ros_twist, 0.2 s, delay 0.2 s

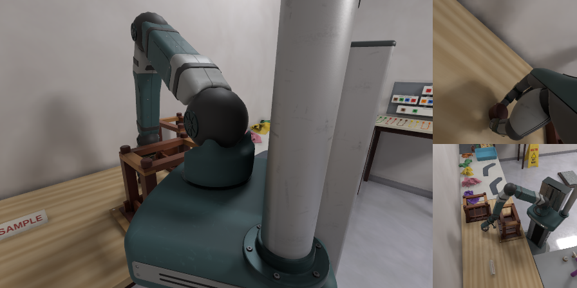R 484 -339 824, 0 0 -100, 76 -64 0, 12, tips 15 28 124, 15 67 125, 7 44 64. Base. Camera -32 363 1267, 23 -91 -33, -97 -25 0

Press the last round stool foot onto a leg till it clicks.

twist: {linear: {x: -0.051, y: -0.031, z: 0.165}, angular: {x: 0.00, y: -0.01, z: -0.08}}
gripper: {position: 0.000}
thumb: {thumb_x: 0.000, thumb_y: 0.000, thumb_z: 0.000}
index: {index_x: 0.000, index_y: 0.000, index_z: 0.000}
middle: {middle_x: 0.000, middle_y: 0.000, middle_z: 0.000}
cmd_vel: {linear: {x: 0.000, y: 0.000}, angular: {z: 0.00}}
